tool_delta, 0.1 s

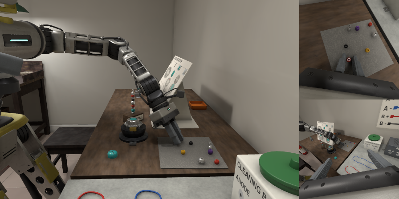R -199 32 287, 71 38 59, 67 -9 -74, 110. L 100 325 663, 48 83 -29, -52 0 -85, 20. Base. Camera 346, 0 27 96, 100 0 0

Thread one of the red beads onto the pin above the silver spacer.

R500500500 L500499500500500500488 B500500500
